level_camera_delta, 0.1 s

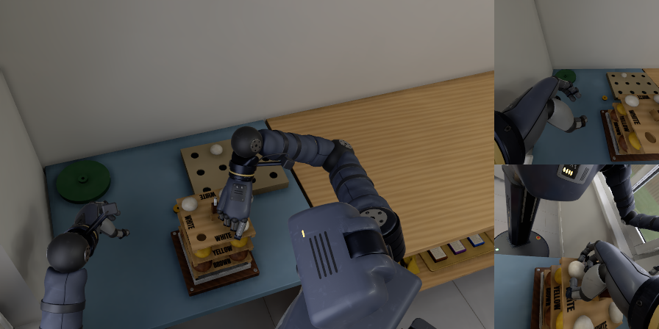R 49 995 633, 0 100 0, -17 0 -99, 23, tips 17 20 107, 17 72 108, 6 44 66, -10 42 58, -21 41 53. L -230 929 587, 48 81 35, 59 0 -81, 40, tips 15 -19 124, 24 -74 126, 6 -74 125, -10 -40 66, -21 -39 60. Base. Camera 1199, 5 77 64, 100 -7 0

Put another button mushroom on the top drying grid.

R500492500500500500507t498495502i499506501m500500501r500500501l500500500 L500500500500500500501t500500500i500500500m500500500r500500500l500500499
